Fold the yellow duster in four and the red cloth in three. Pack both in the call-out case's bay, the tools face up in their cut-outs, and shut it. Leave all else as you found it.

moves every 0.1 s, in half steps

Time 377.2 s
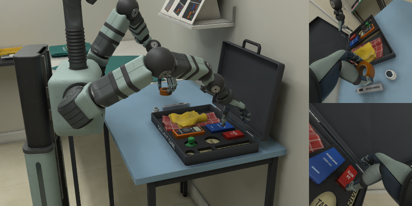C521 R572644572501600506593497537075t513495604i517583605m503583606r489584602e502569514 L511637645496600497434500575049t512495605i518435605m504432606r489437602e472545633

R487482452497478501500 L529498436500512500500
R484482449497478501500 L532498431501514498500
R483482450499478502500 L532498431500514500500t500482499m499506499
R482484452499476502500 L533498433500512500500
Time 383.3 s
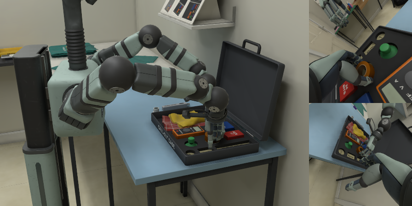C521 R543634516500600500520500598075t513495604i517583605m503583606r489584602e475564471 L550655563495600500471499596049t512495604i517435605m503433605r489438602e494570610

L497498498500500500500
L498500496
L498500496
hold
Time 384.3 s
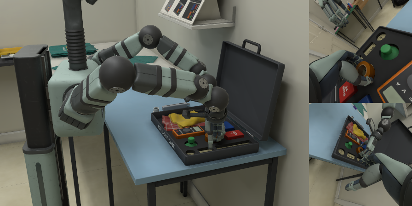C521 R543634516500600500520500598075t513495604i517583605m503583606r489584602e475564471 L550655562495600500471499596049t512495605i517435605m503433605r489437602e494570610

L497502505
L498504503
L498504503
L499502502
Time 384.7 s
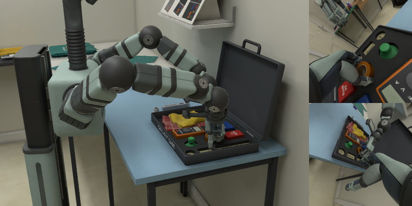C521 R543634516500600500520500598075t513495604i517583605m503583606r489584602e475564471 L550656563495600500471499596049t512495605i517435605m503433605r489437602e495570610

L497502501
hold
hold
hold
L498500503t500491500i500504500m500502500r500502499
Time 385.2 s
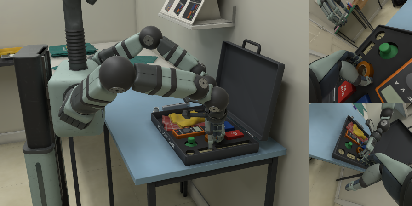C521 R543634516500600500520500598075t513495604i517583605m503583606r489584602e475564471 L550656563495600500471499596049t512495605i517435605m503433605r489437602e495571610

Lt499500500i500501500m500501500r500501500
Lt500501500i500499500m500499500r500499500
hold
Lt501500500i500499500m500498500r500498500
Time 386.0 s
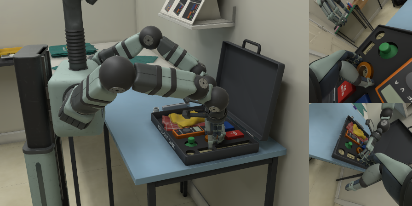C521 R543634516500600500520500598075t513495604i517583605m503583606r489584602e475564471 L550656563495600500471499596063t513501604i518426606m503425605r489429602e495571610

Lt500499500m500497500
Lt500497500
hold
Lt500498500
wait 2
L497486501500498500500
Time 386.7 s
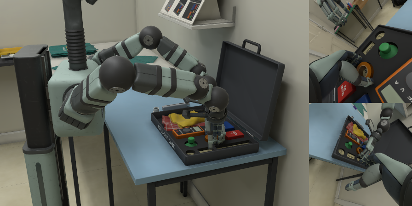C521 R543634516500600500520500598075t513495604i517583605m503583606r489584602e475564471 L550656563495600500471499596062t513498604i518424605m503423605r490423602e495571610

L497472501
L497466501498498499500
L496470502
L496482502
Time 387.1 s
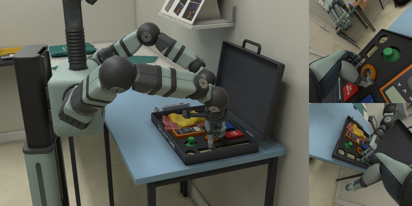C521 R543634516500600500520500598075t513495604i517583605m503583606r489584602e475564471 L550650563495600499469500595062t513498604i518424605m503423605r490423602e493567610

L499492502
hold
hold
L487484513t500498500i500501500m500502500r500501500
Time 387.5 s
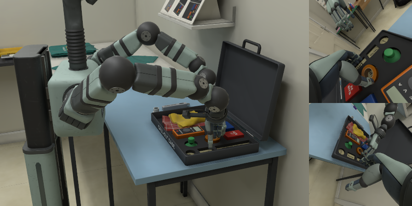C521 R543634516500600500520500598075t513495604i517583605m503583606r489584602e475564471 L550650563495600499469500595062t513498604i518424605m503423605r490423602e493567611

L476470528t500494500i500505500m500505500r500504500
L461470549m500505500
L451478566t500495500i500505500m500505500r500505500
L448488576t500494500m500502500
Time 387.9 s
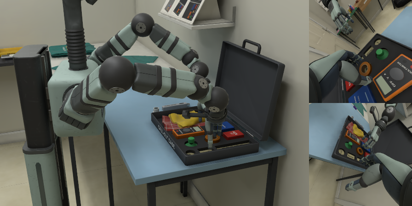C521 R543634516500600500520500598075t513495604i517583605m503583606r489584602e475564471 L543644572496600499469500595052t513493604i518429605m503428605r490428602e486558615

L446496579t501482498i500509499m500505499
L446500582t500497500i500502500m500501500
L448500583t499505500i500498500
L448500583
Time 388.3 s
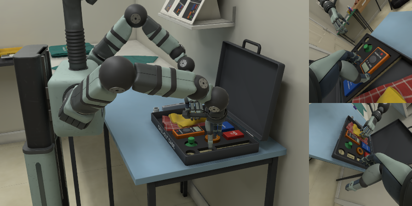C521 R543634516500600500520500598075t513495604i517583605m503583606r489584602e475564471 L532644590496600499469500595042t513486604i518432605m503431605r490430602e480550622

L448500583i500498500
L451500582t500502500
L451500582
L450500584
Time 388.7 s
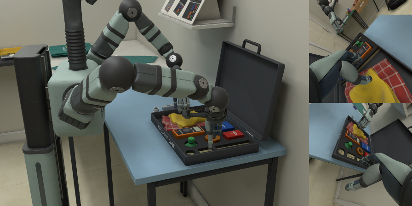C521 R543634516500600500520500598075t513495604i517583605m503583606r489584602e475564471 L521644608496600499469500595048t512491604i518430605m503430605r490430602e474546630

L450502584
L451502582
L451502582
L451506582
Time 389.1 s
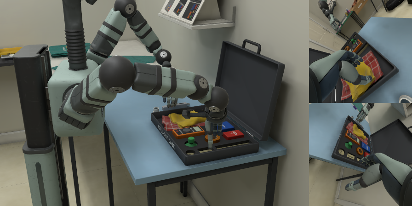C521 R543634516500600500520500598075t513495604i517583605m503583606r489584602e475564471 L510644627496600499469500595048t512491604i518430605m503430605r490430602e469544640

L453514579
L458520570
L463524562
L472520546
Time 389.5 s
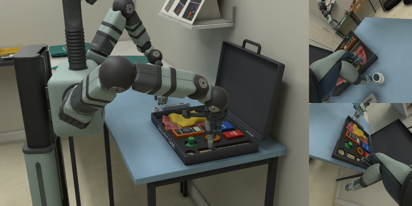C521 R543634517500600500520500598075t513495604i517583605m503583606r489584602e475564471 L501648642496600498469500595048t512491604i518430605m503430605r490430602e467546649

L479512532
L489506514
hold
hold
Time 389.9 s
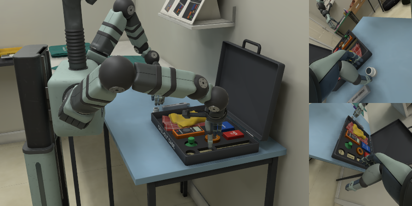C521 R543634517500600500520500598075t513495604i517583605m503583606r489584602e475564471 L498650647495600499469500595048t512491604i518430605m503430605r490430602e467547651

hold
hold
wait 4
L498506499t500497500i500503500m500503500r500503500
L498514499t501489500i500506500
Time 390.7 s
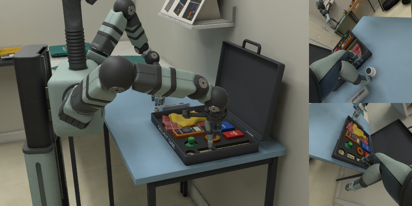C521 R543634517500600500520500598075t513495604i517583605m503583606r489584602e475564471 L498651646495600499469500595046t512490604i518432605m503432605r490431602e468547651

L498522499t500498500i500501500m500501500r500501500
L497528501t500494500i500504500m500502500r500501500
L499528502t500503500i500499500m500501500
L498524499
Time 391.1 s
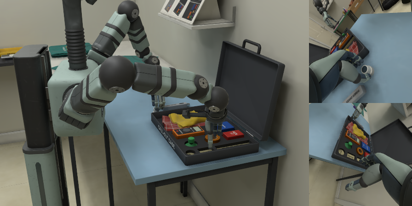C521 R543634517500600500520500598075t513495604i517583605m503583606r489584602e475564471 L499657646495600499469500595039t513486604i518434605m503433605r490432602e471551653

L498518499
L497512501
hold
hold
L498500499
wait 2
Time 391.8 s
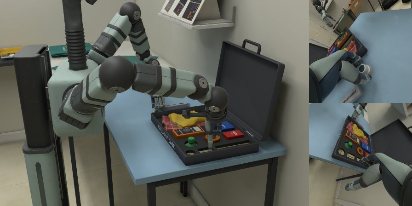C521 R543634517500600500520500598075t513495604i517583605m503583606r489584602e475564471 L499660646495600499469500595042t513488604i518433605m503433605r490432602e473553654

hold
Lt500496500i500503500m500503500r500504500
Lt500495500i500505500m500505500r500505500
Lt500495500i500505500m500505500r500505500
Lt500496500i500505500m500505500r500505500
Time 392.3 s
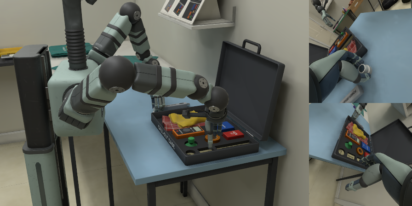C521 R543634517500600500520500598075t513495604i517583605m503583606r489584602e475564471 L499660646495600499469500595032t513483604i518438605m503438605r490438602e473553654

Lt500496500i500505500m500505500r500505500
Lt500496500i500505500m500505500r500506500
Lt500496500i500505500m500505500r500506500
Lt500496500i500505500m500505500r500506500
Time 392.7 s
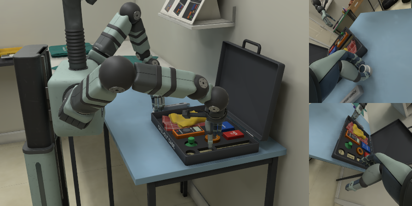C521 R543634517500600500520500598075t513495604i517583605m503583606r489584602e475564471 L499660646495600499469500595023t513480605i518444605m503444605r490445602e473553654

Lt500501500i500505500m500500499r500506500
Lt500499500i500501500m500501500r500505500
Lt500493498i500502499m500502499
Lt501487497i500504498m500504499
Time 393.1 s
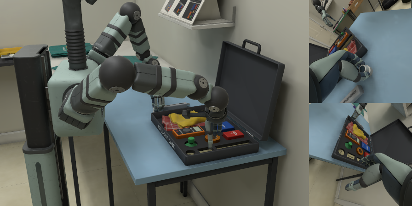C521 R543634517500600500520500598075t513495604i517583605m503583606r489584602e475564471 L499660646495600499469500595022t513479604i518446605m503444605r490450602e473553654

Lt500490498m500503499
Lt500490498i499505499m500504499
hold
hold
hold
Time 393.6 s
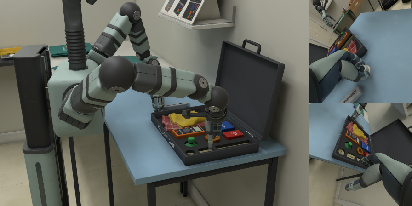C521 R543634517500600500520500598075t513495604i517583605m503583606r489584602e475564471 L499660646495600499469500595020t513478604i517446605m503444605r490451602e473553654

hold
R498498499 L500482500
R499498497 L500462500
R499498495 L499442497
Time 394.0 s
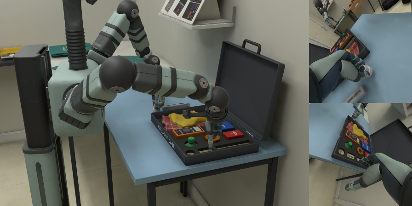C521 R543634516500600500520500598075t513495604i517583605m503583606r489584602e475564471 L499654646495600499469500595020t513478604i517446605m503444605r490451602e471550653

R499498495 L502430489
R499498495 L506436466e472466458
R499500495 L512450444
R500500496 L515468432
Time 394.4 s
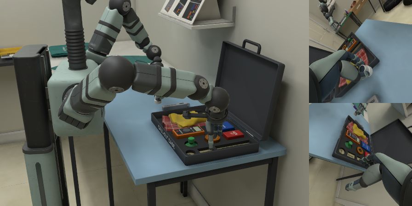C521 R544634515500600500520500598075t513495604i517583605m503583606r489584602e475564471 L501642638495600499469499595020t513478604i517446605m503444605r490451602e464543644

R500498496 L516482426
R500498496 L517492424
R500498496 L519496425
R500498496 L519498425
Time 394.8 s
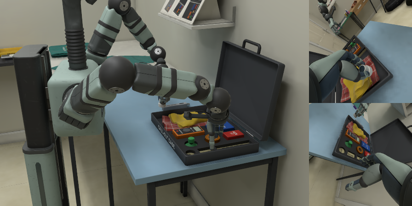C521 R544634514500600500520500598075t513495604i517583605m503583606r489584602e475564471 L506640621495600499469499595020t513478604i517446605m503444605r490451602e464541635

R500498496 L518500422
R498498496 L518500422
R498498496 L520498423
R499498497 L519498425
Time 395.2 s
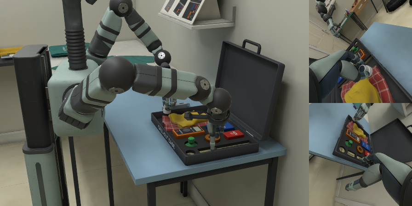C521 R544634513500600500520500598075t513495604i517583605m503583606r489584602e475564470 L510640603495600499469499595020t513478604i517446605m503444606r490451602e466541625

R500498496 L519500425
R500498496 L519500425
R499498497 L519498425
R499498497 L519498425500502500500
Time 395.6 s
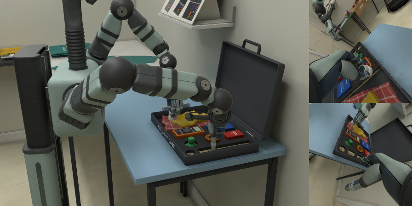C521 R545634511500600500520500598075t513495604i517583605m503583606r489584602e475564470 L515641586495600500469499595020t513478604i517446605m503444606r490451602e468543616

R499496497 L519498425e515512483
R499498497 L519498425e518510501
R499498497 L520498428e522512506
R499498497 L521498426498500499500t500491498m501505498e524518498
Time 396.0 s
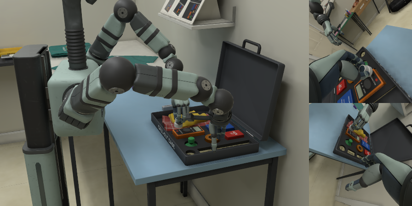C521 R545633510500600500520500598075t513495604i517583605m503583606r489584602e475564470 L520641569495600500470499595020t513478604i517446605m503444605r490451602e471545614

R499498497 L520498423e527520490
R499498495 L519498425e527522486
R499498495 L520500428e528526484
R499496497 L519508430e533532480
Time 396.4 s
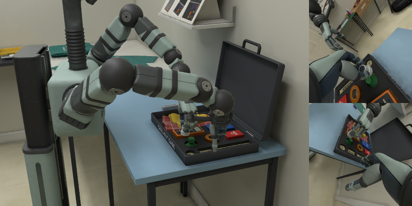C521 R546633509500600500520500598075t513495604i517583605m503583606r489584602e475565470 L525641552495600499470499595020t513478604i517446605m503444605r490451602e477550611

R500496500 L519518432e537538478
R498498499 L517528445e538540483
R499498497 L509534461e535540488
L504532481e528532496
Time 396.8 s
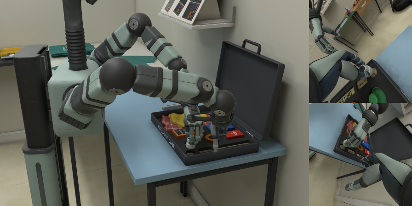C521 R546633508500600500520500598075t513495604i517583605m503583606r489584602e475565470 L528648541494600499471499596020t513478604i517446605m503444605r490451602e484558607

R497498501 L499526497e521522501
L496514502
hold
hold
hold
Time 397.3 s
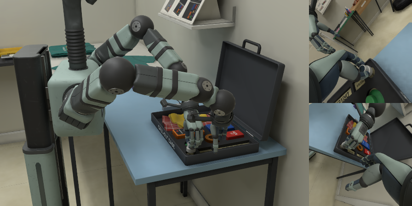C521 R546633508500600500520500598075t513495604i517583605m503583606r489584602e475565470 L528651540495600499470499596020t513478604i517446605m503444605r490451602e487560607

hold
hold
R497498505 L500498504
hold
R498498503
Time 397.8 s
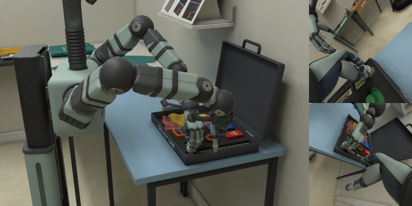C521 R546633508500600500520500598075t513495604i517583605m503583606r489584602e475565470 L528651541495600499470499596020t513478604i517446605m503444605r490451602e487560607

hold
hold
L496504502499500502500
L493510503
hold
